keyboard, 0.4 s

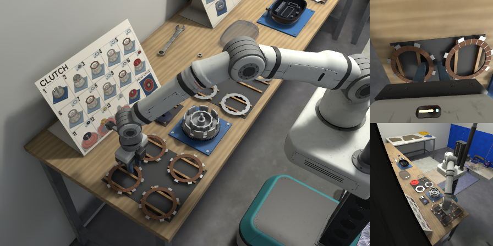R -149 1098 714, -1 100 0, 55 0 84, 30. Base. Camera 1118, 1 77 63, 100 -2 0

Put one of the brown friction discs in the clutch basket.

> f1 x30
